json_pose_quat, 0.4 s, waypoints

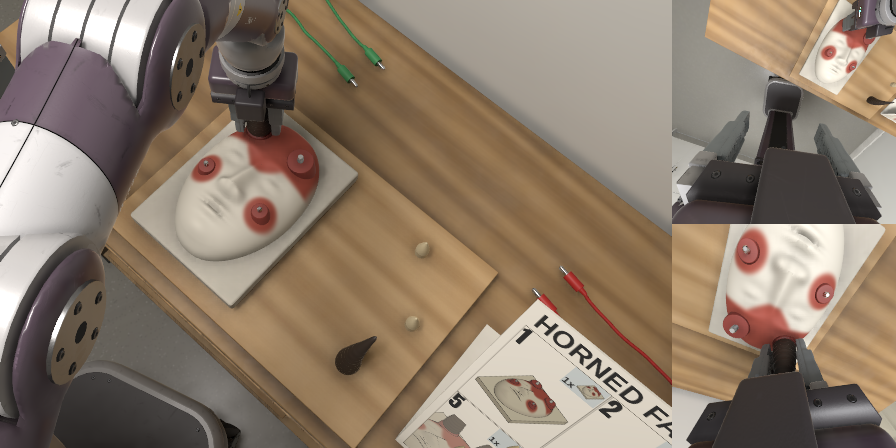R 551 -118 102, 0 0 -100, -34 94 0, 34. L 348 39 364, 0 0 -100, 0 -100 0, 94. Base. Camera 194 -343 857, 34 10 -94, 42 -91 6
{"right": {"position": [0.551, -0.118, 0.102], "rotation": [0.001, 0.175, -0.985, 0.001], "gripper": 0.034}, "left": {"position": [0.348, 0.039, 0.364], "rotation": [0.000, -1.000, 0.000, 0.001], "gripper": 0.094}, "base": [0.000, 0.000, 0.000]}

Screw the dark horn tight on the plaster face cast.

{"right": {"rotation": [0.002, 0.163, -0.987, 0.001], "gripper": 0.071}}
